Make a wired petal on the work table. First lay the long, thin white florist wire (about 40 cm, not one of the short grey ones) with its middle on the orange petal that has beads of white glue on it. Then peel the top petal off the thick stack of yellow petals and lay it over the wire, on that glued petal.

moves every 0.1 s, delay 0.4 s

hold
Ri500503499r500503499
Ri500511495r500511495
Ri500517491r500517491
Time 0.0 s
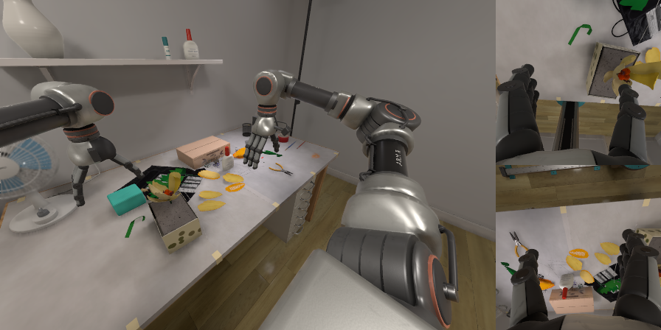C533 R515575383500600500430500429126t500425645i523574647m500574647r477574647e590538355 L399579344500600500570500571126t500576645i523426647m500426647r477426647e406529258

Ri500521487r500521487
Ri500517489r500517489
Ri500512492r500512492
Ri500508494r500508494
hold
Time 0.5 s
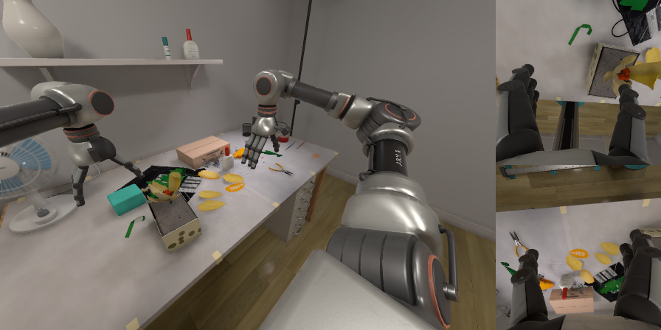C533 R515575383500600500430500429126t500425645i523586641m500574647r477586641e590538355 L400579344500600500570500571126t500576645i523426647m500426647r477426647e406529258

hold
B500498504
B500493513
B500487526
B500480538
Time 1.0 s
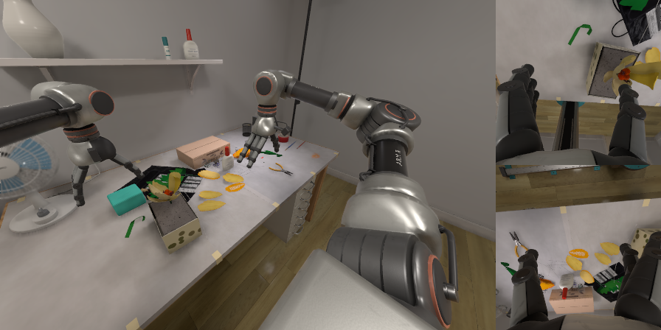C533 R515575383500600500430500429126t500424645i523602630m500574647r477602630e590538355 L399579344500600500570500571126t500576645i523426647m500426647r477426647e406529258

B499474549
B497469559
B496465566
B494462571
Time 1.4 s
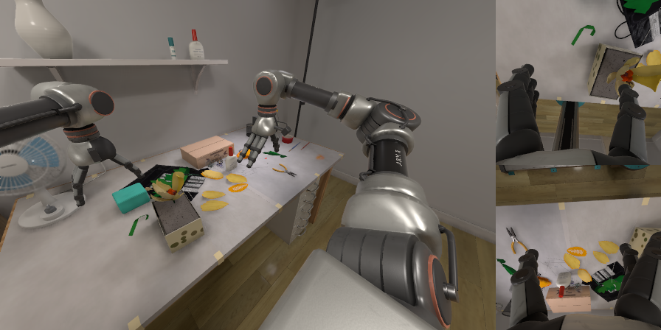C533 R515575383500600500430500429126t500424645i523603629m500574647r477603629e590538355 L399579344500600500570500571126t500576645i523426647m500426647r477426647e406529259

B491461574
B490461574
B488463572
B486467568
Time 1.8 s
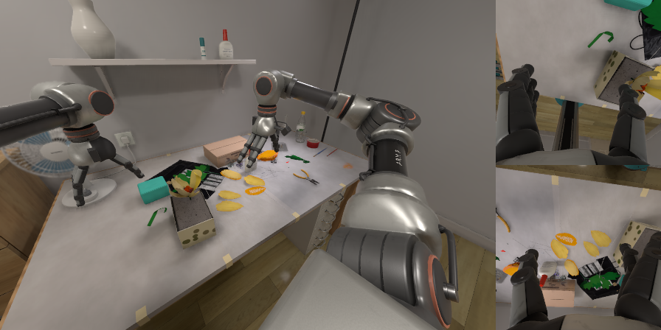C533 R515575383500600500430500429126t500424645i523603629m500574647r477603629e590538355 L399579344500600500570500571126t500576645i523426647m500426647r477426647e405529259

B486471561
B487476552
B489482542
B492487531
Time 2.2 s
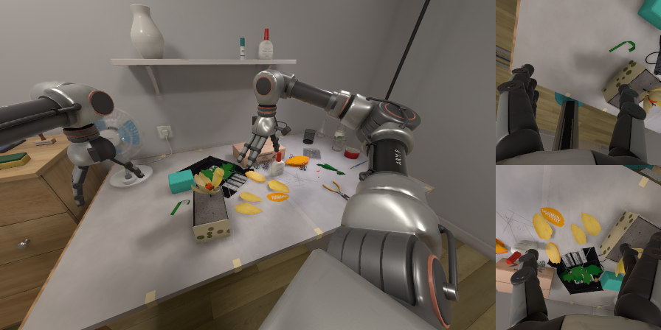C533 R515575383500600500430500429126t500424645i523603629m500574647r477603629e590538355 L399579344500600500570500571126t500576645i523426647m500426647r477426647e405529258

B495492518
B498498507
hold
hold
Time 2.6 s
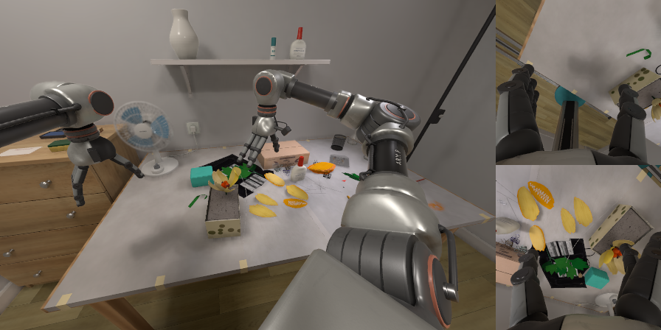C533 R515575383500600500430500429126t500424645i523603629m500574647r477603629e589538355 L399579344500600500570500571126t500576645i523426647m500426647r477426647e405529258

hold
hold
hold
hold
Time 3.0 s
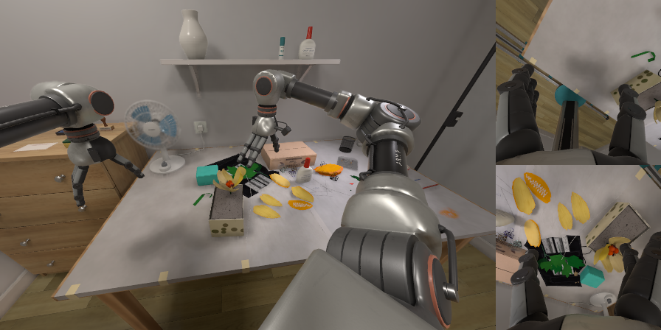C533 R515575383500600500430500429126t500424645i523603629m500574647r477603629e590538355 L399579344500600500570500571126t500576645i523426647m500426647r477426647e405529258

hold
R501505506500505500500t500504500m500496500
R502511512500510501500t500509500m500491500
R503516516499514501500t500512500m500489500
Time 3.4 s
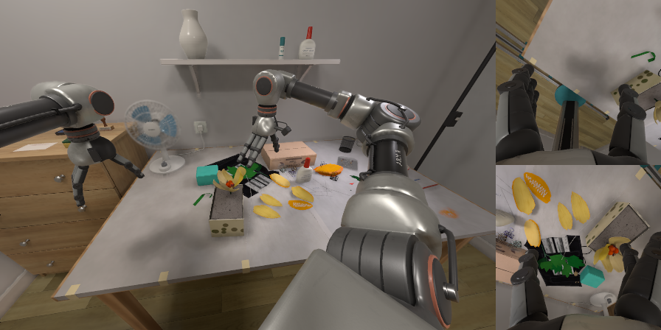C533 R515575383500600500430500429126t500424645i523603629m500574647r477603629e590538355 L399579344500600500570500571126t500576645i523426647m500426647r477426647e405529258

R503519519499517502500t500511499m500489499
R503520520500518502500t500509499m500489499e501511502
R503520520500518501500t500507500m500489500
R504521521500518501500t500506500m500488500
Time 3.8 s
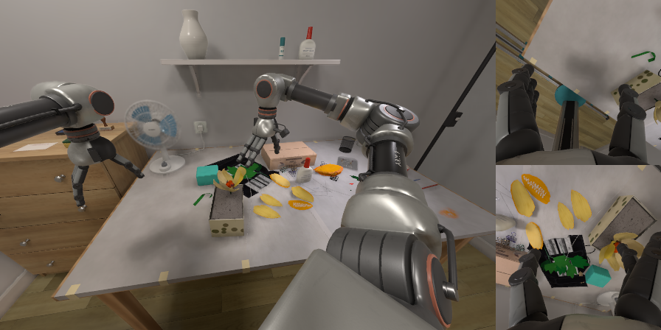C533 R515578386499600500423499436119t500430646i523603629m500567647r477603629e590539355 L399579344500600500570500571126t500576645i523426647m500426647r477426647e406529258

R503522522500518502500t500506500m500487498e499511503
R502522520500518502500t500507500m500488495
R501523517500518502500t500508500m500487489
R499522514500518502500t500509500m500487486
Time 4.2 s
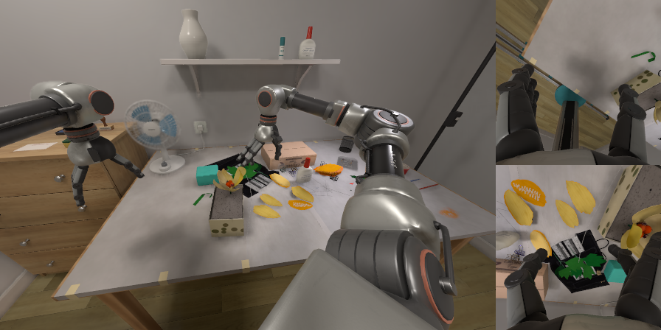C533 R516587395497600499409497460095t500441645i523603629m500554646r477603629e590543356 L399579344500600500570500571126t500576645i523426647m500426647r477426647e406529258

R498523511500517501500t500509498m500489489
R494527508500510501500t500509494m500490494
R490532506t500510491m500491498
R488534502501501500500t500509488m500488499
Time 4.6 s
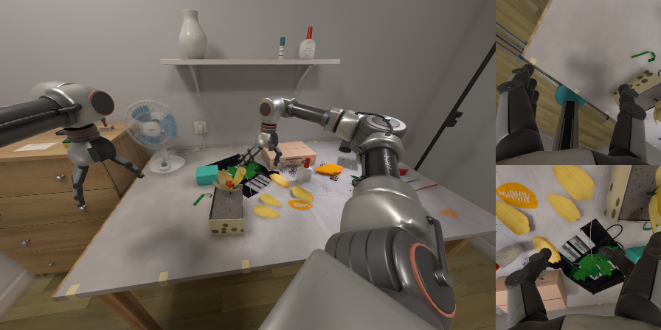C533 R517597403494600499401494487071t500448645i523603629m500537639r477603629e589547357 L399579344500600500570500571126t500576645i523426647m500426647r477426647e406529258

R486534497501500500500t500512488m500489500
R485531495t500510492m500495500
R486528496t500508496m500496500
R488526497t500506499
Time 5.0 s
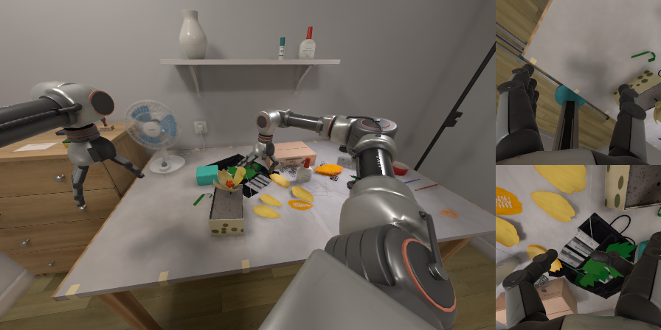C533 R514610407493600499400493500047t500460639i523603629m500524631r477603629e586549359 L399579344500600500570500571126t500576645i523426647m500426647r477426647e406529258

R489523497t500506500e491509505
R490519497t500508500e493510504
R492516497m500499500
R496509499t500505500
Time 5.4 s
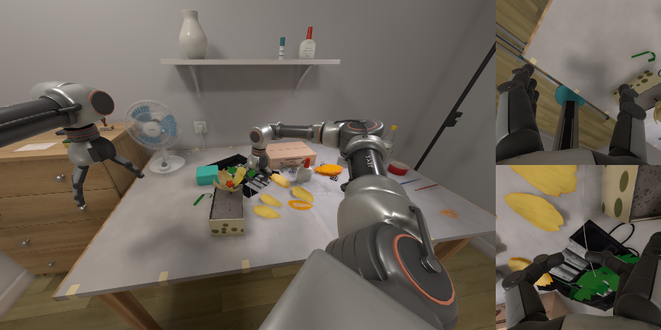C533 R507623405494600500400494499028t500471629i523603629m500516631r477603629e581551362 L399579344500600500570500571126t500576645i523426647m500426647r477426647e406529258

Rt500505500
Rt500505500
Rt500501499m500498499
R500501500t500502499m500500501
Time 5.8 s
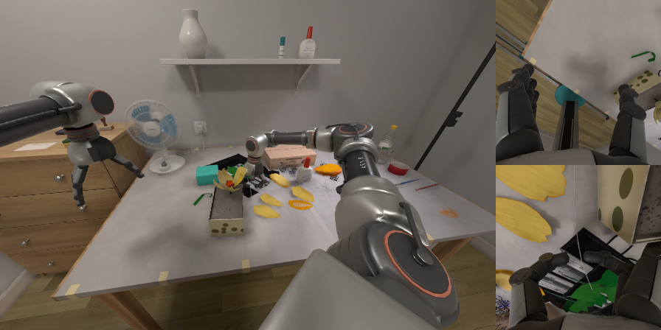C533 R503631404493600500400493499019t500478629i523603629m500515630r477603629e578554364 L400579344500600500570500571126t500576645i523426647m500426647r477426647e406529258

R500507501m500497499
R499514502t500505498i500497502m500493497r500497502
R499518503500501501500t500502500i500500499m500501500r500500499
R499518503i500501499r500501499
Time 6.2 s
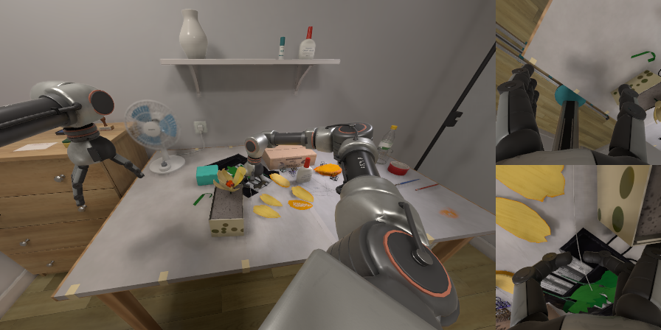C533 R503631404493600500400493499015t500482629i523603629m500514630r477603629e578554364 L399579344500600500570500571126t500576645i523426647m500426647r477426647e406529258

R499514502
R499510501
R500508500
R500506500
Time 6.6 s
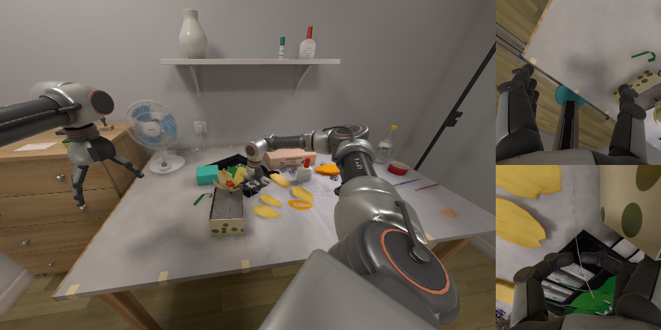C533 R503638405492600500400492500009t500484628i523601630m500511629r477601630e576555364 L399579344500600500570500571126t500576645i523426647m500426647r477426647e406529258

R500504500
Rt500499501
hold
Rt500498502
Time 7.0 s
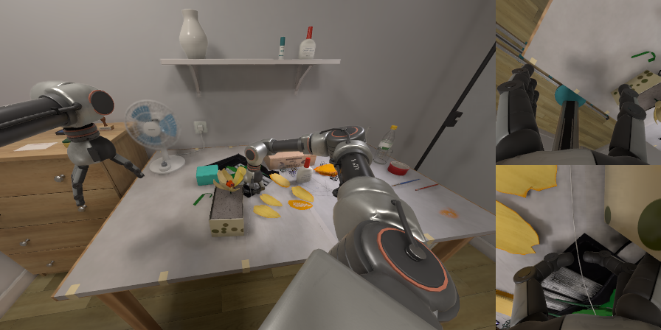C533 R503642405492600500400492500012t500485628i523603629m500514630r477603629e575557365 L399579344500600500570500571126t500576645i523426647m500426647r477426647e406529258

Rt500501502m500497500
R501502500t500503501m500495500
R501501500
Rt500503501m500495500
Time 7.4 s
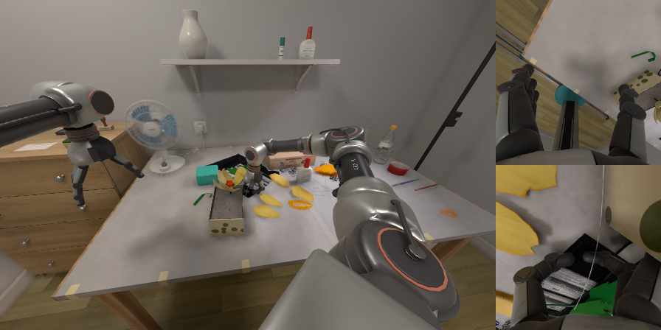C533 R503642405492600500400492500012t500485627i523603629m500514630r477603629e575557365 L399579344500600500570500571126t500576645i523426647m500426647r477426647e406529259

Rt500503501m500495500
Rt500503501m500495500
Rt500503501m500495500
Rt500503501m500495500
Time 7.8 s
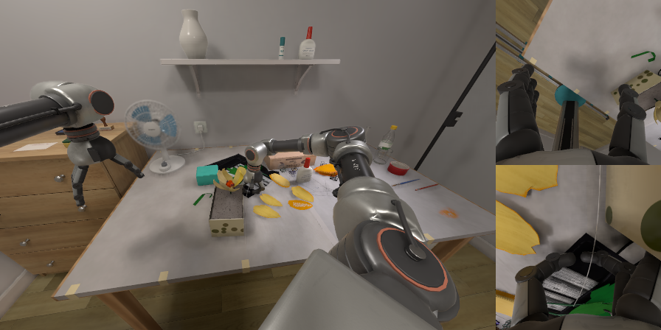C533 R503642405492600500400492500006t500487628i523603629m500510630r477603629e575557365 L399579344500600500570500571126t500576645i523426647m500426647r477426647e406529259

Rt500504501m500495500
Rm500495500
R500498500t500504501
R500493500t500505500
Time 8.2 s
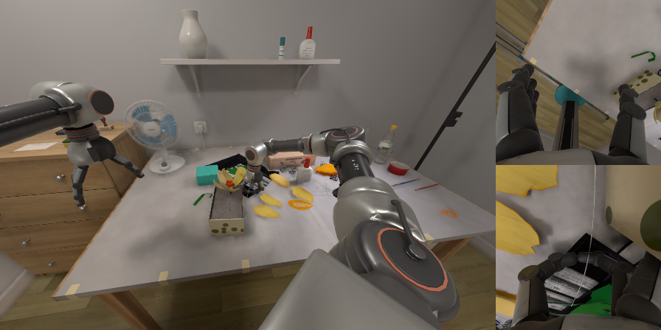C533 R503642405492600500400492500000t500490628i523603629m500505631r477603629e575557365 L399579344500600500570500571126t500576645i523426647m500426647r477426647e406529259

R502486500
R504480501t500506498
R504481501t500503497i500499501m500493495r500499501
R504485501t500505496i500496504m500489493r500496504
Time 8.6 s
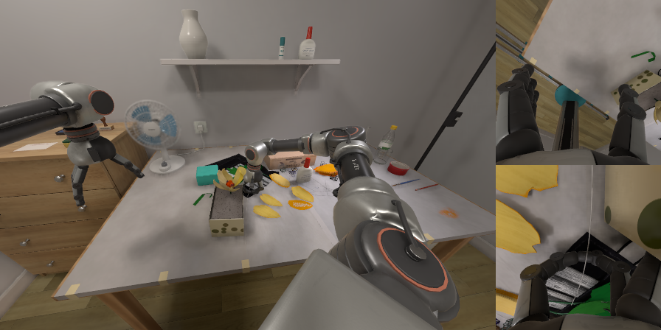C533 R503641405492600500400492500000t500492630i523603629m500505633r477603629e575557365 L399579344500600500570500571126t500576645i523426647m500426647r477426647e406529258

R503491500t500506495i500494505m500486491r500494505
R501497500i500494505r500494505
Ri500494505m500487492r500494505
Ri500494505r500494505
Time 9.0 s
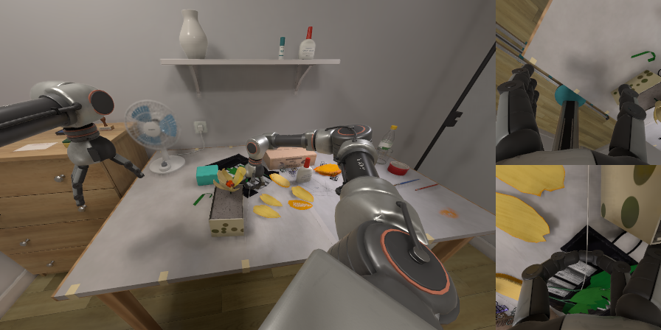C533 R504633406492600500400492500000t500493631i523603629m500505633r477603629e578555364 L399579344500600500570500571126t500576645i523426647m500426647r477426647e406529259

Ri500494505r500494505
Ri500494504r500494504
hold
Ri500497502r500497502
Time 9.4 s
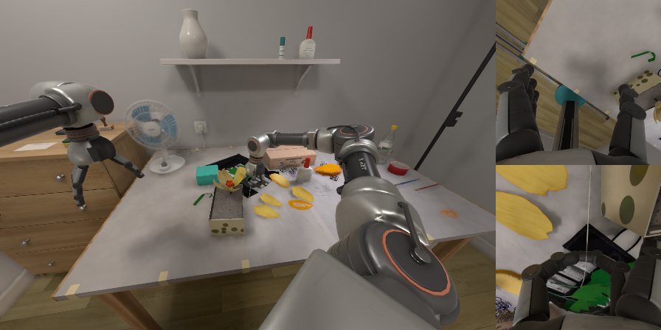C533 R505632406492600500400492500000t500493630i523596635m500505633r477596635e579555363 L399579344500600500570500571126t500576645i523426647m500426647r477426647e406529258

Ri500496502r500496502
Ri500496502r500496502
Ri500497502r500497502
Ri500496502r500496502
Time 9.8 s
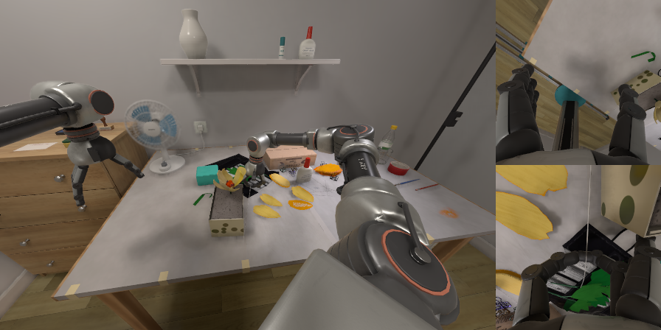C533 R505632406492600500400492500000t500493630i523589640m500505633r477589640e579555363 L399579344500600500570500571126t500576645i523426647m500426647r477426647e406529258

hold
Ri500498501r500498501
Ri500498501r500498501
Ri500498501r500498501
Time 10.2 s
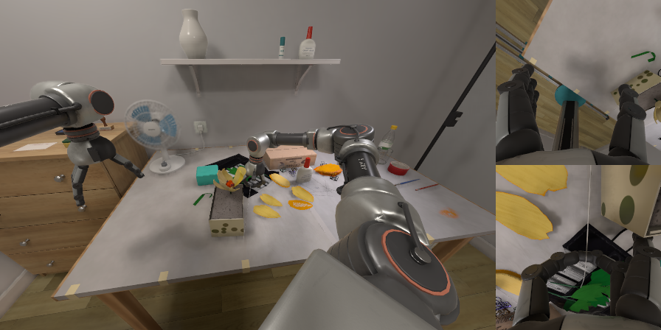C533 R505632406492600500400492500000t500493630i523586642m500505633r477586642e579555363 L399579344500600500570500571126t500576645i523426647m500426647r477426647e406529258

hold
hold
Ri500499500r500499500
Ri500499500r500499500
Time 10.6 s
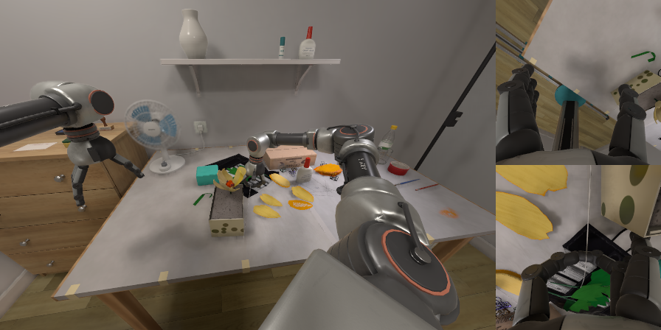C533 R505632406492600500400492500000t500493630i523582644m500505633r477582644e579555363 L399579344500600500570500571126t500576645i523426647m500426647r477426647e406529258

Ri500498500r500498500
Ri500498501r500498501
hold
hold
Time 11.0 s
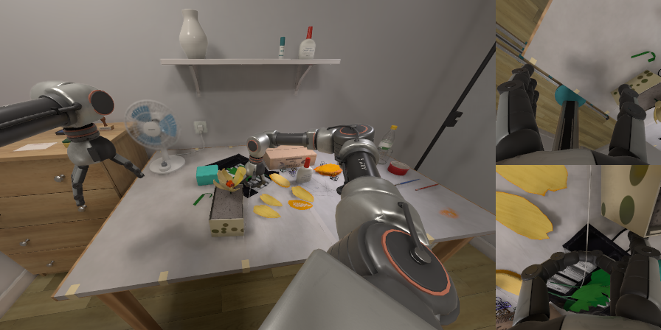C533 R505632406492600500400492500000t500493630i523580644m500505633r477580644e579555363 L399579344500600500570500571126t500576645i523426647m500426647r477426647e406529258

hold
hold
hold
hold
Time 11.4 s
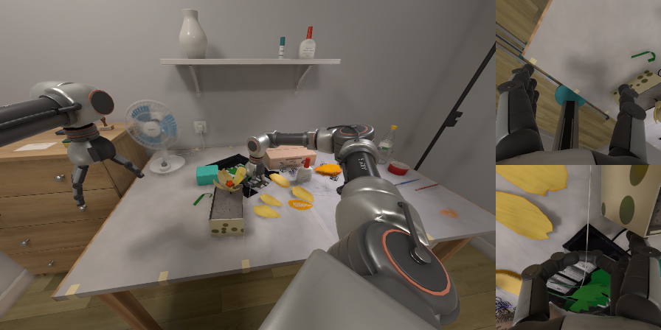C533 R505632406492600500400492500000t500493630i523578645m500505633r477578645e579555363 L399579344500600500570500571126t500576645i523426647m500426647r477426647e406529258

hold
hold
hold
hold
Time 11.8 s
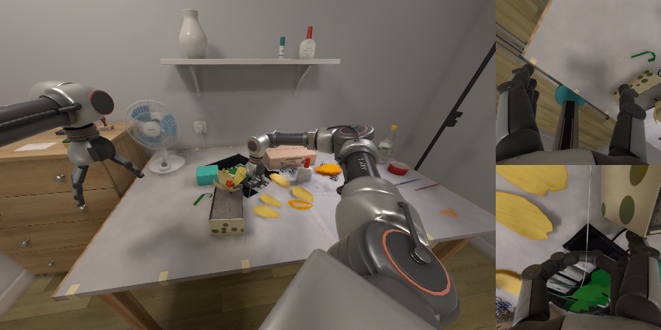C533 R505632406492600500400492500000t500493630i523578645m500505633r477578645e579555363 L399579344500600500570500571126t500576645i523426647m500426647r477426647e406529258

hold
hold
hold
hold
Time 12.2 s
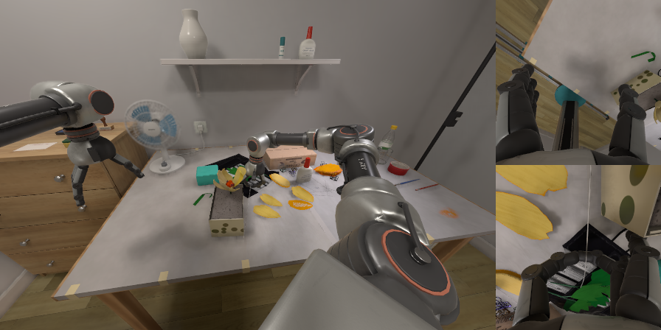C533 R505632406492600500400492500000t500493630i523578645m500505633r477578645e579555363 L399579344500600500570500571126t500576645i523426647m500426647r477426647e406529258

hold
hold
hold
hold
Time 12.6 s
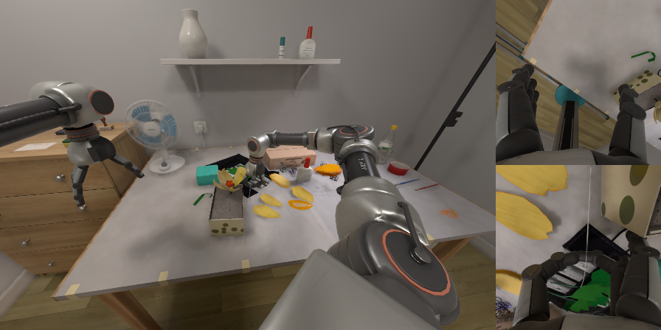C533 R505632406492600500400492500000t500493630i523578645m500505633r477578645e579555363 L399579344500600500570500571126t500576645i523426647m500426647r477426647e406529258

hold
hold
hold
hold
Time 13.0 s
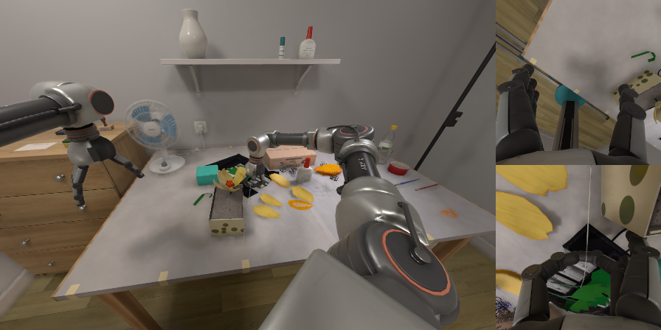C533 R505632406492600500400492500000t500493630i523578645m500505633r477578645e579555363 L399579344500600500570500571126t500576645i523426647m500426647r477426647e406529258

hold
hold
hold
hold
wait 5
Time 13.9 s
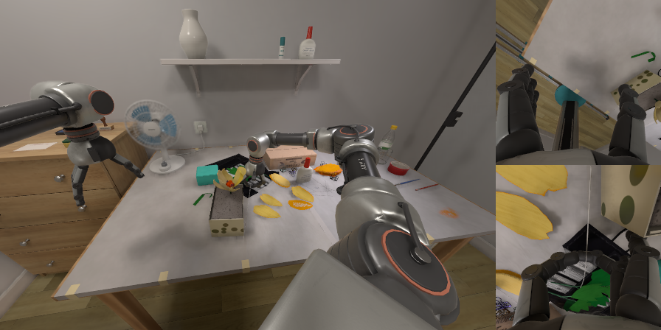C533 R505632406492600500400492500000t500493630i523578645m500505633r477578645e579555363 L399579344500600500570500571126t500576645i523426647m500426647r477426647e406529258

hold
hold
hold
hold
R500506500500501500500
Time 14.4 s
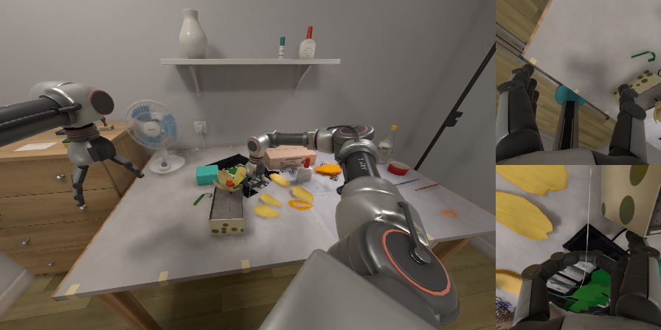C533 R505632406492600500400492500000t500493630i523578645m500505633r477578645e579555363 L399579344500600500570500571126t500576645i523426647m500426647r477426647e406529258

R501511500499502500500
R503513501499503500500
R503512501500503500500
R504510500500502500500
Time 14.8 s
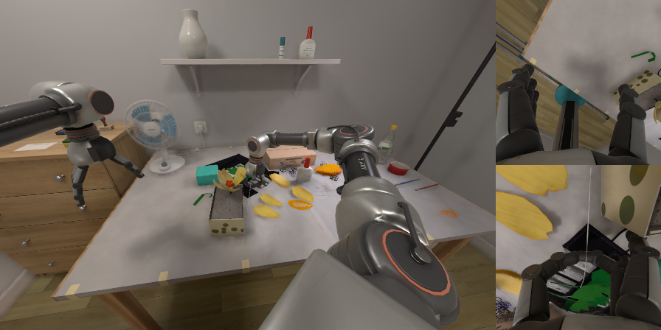C533 R505632406492600500400492501000t500493630i523578645m500505633r477578645e579555363 L399579344500600500570500571126t500576645i523426647m500426647r477426647e406529258

R505509500500502500500
R505508501500502500500
R504506501500502500500
R503504500
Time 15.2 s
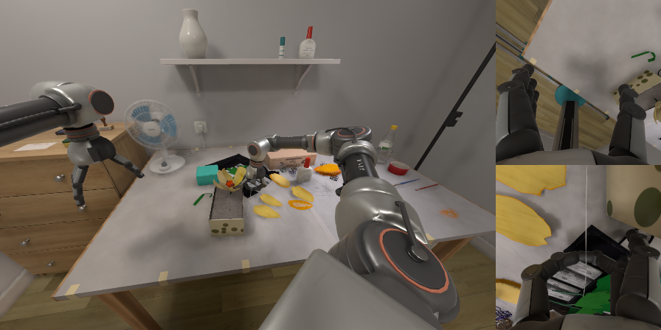C533 R506637406492600500400492504000t500493630i523578645m500505633r477578645e578556364 L399579344500600500570500571126t500576645i523426647m500426647r477426647e406529258

hold
hold
hold
Rt500505496i500501499m500489493r500499500
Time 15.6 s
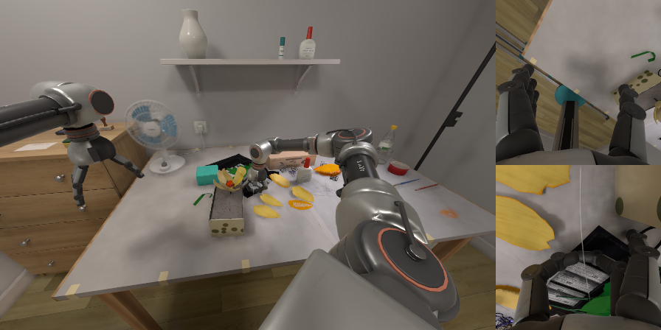C533 R508640406492600500401492507000t500493630i523578645m500505633r477580644e579557363 L399579344500600500570500571126t500576645i523426647m500426647r477426647e406529259

Rt500499497i500509495m500498495r500508496
Rt500492499i500520488m500508497r500515491
Rt500489500m500512498r500517489
Ri500513491m500511500r500512491
Ri500507494r500509492
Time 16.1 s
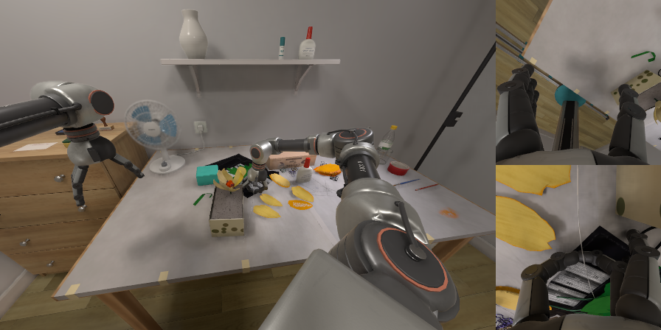C533 R508640406491600500401491507000t500493630i523578645m500505633r477581644e580558363 L399579344500600500570500571126t500576645i523426647m500426647r477426647e406529259

Rt500496500
hold
Rt500498500i500504496
hold
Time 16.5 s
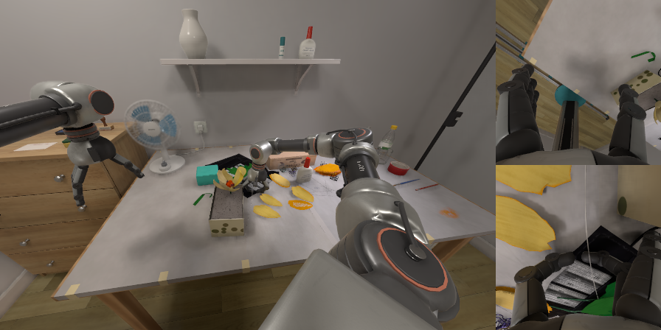C533 R508641406492600500401492507012t500484629i523598634m500514630r477597634e579558363 L399579344500600500570500571126t500576645i523426647m500426647r477426647e406529258

hold
hold
Rt500501500
hold
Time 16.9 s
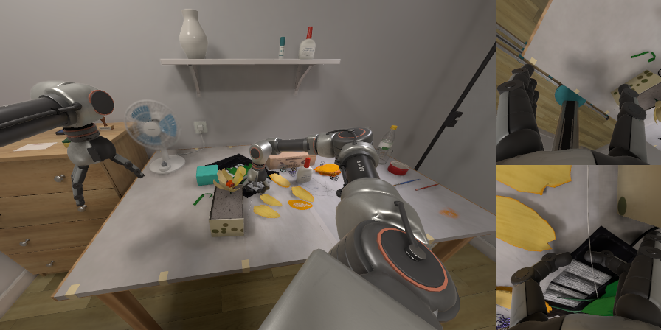C533 R508641406492600500401492507018t500481628i523599633m500517631r477602629e579558363 L399579344500600500570500571126t500576645i523426647m500426647r477426647e406529258

hold
R500499501500500503500
R500498501501500506500
R500497500501499510500
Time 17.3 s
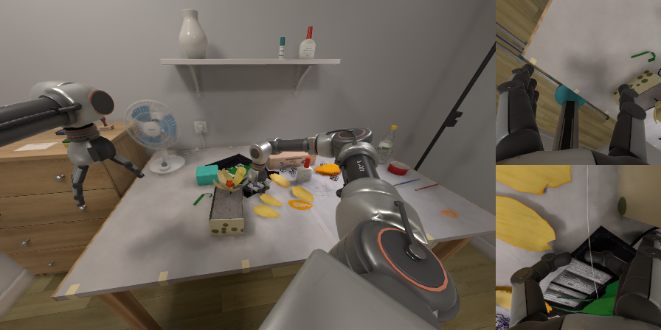C533 R508641406492600500401492507019t500481629i523598633m500517631r477602629e579558363 L399579344500600500570500571126t500576645i523426647m500426647r477426647e406529258

R500497500501499513500
R501496501501499515500
R501496501501499515500
R500496501502500515500
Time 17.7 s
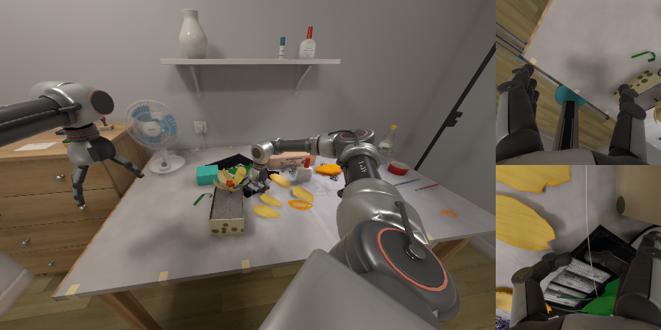C533 R508640406488599500401488507018t500481629i523598633m500517631r477602629e581558362 L400579344500600500570500571126t500576645i523426647m500426647r477426647e406529258

R500497501501500513500
R500498501501500509500
R500498501501500506500
hold
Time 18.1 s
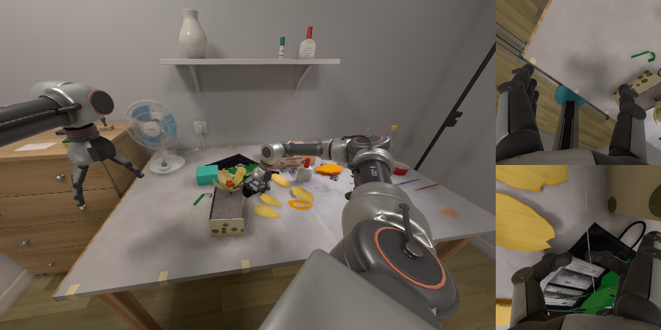C533 R507638407468595501406468505018t500482629i523598633m500517631r477602629e590561358 L399579344500600500570500571126t500576645i523426647m500426647r477426647e406529258

R500500500500500501500
R500500500
hold
hold
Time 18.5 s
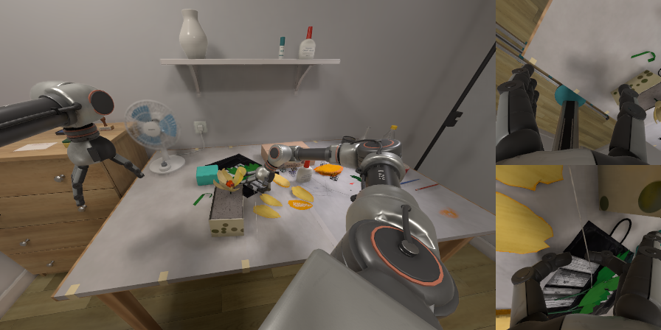C533 R507637407454589503411454505018t500482629i523598633m500517631r477602629e596562355 L399579344500600500570500571126t500576645i523426647m500426647r477426647e406529258

hold
hold
hold
hold
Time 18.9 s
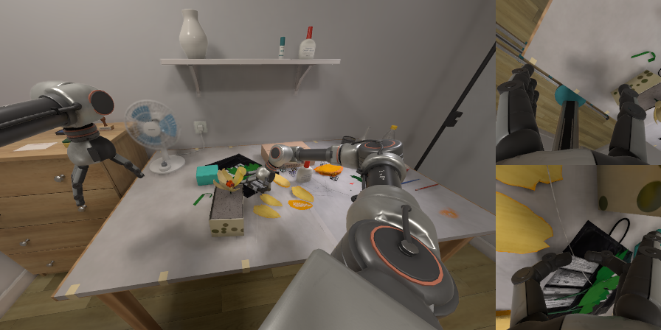C533 R507637407453588503412453505018t500482629i523598633m500517631r477602629e596562354 L399579344500600500570500571126t500576645i523426647m500426647r477426647e406529258

hold
hold
hold
hold
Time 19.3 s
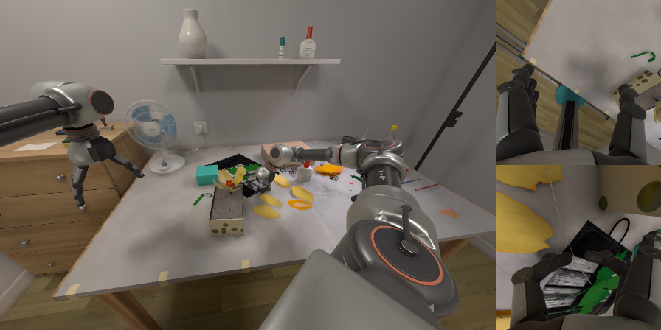C533 R507637407453588503412453505018t500482629i523598633m500517631r477602629e596562354 L399579344500600500570500571126t500576645i523426647m500426647r477426647e406529258

hold
hold
hold
hold
